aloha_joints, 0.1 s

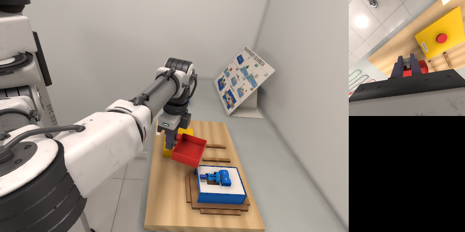R joints 37 101 -81 125 104 -90 -88, 580 180 144, 0 1 -100, 4 100 1, 19. Torso joints 648. Base. Camera 709 -252 546, -24 80 -56, 93 34 9
[0.637, 1.770, -1.416, 2.187, 1.820, -1.572, -1.537, 0.17, 0.648, 0.000, 0.000, 0.000]

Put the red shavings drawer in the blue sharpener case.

[0.794, 1.733, -1.366, 2.299, 1.839, -1.606, -1.742, 0.01, 0.649, 0.000, 0.000, 0.000]
